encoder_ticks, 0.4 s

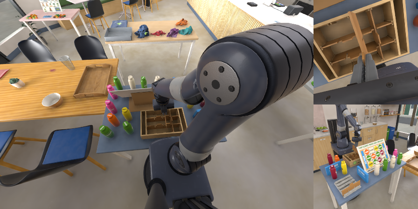R joints -20 13 121 -8 52 27, 309 65 1033, -4 -13 -99, -4 -99 13, 3. Torso joints 590. Base. Head -6 57. Camera 9 146 1602, 54 -6 -84, -11 -99 0
1824,2194,3420,1960,2637,2357,3,590,0,0,2048,1978,2699

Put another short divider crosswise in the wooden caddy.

1806,2246,3436,1959,2567,2372,0,590,0,0,2048,1977,2698
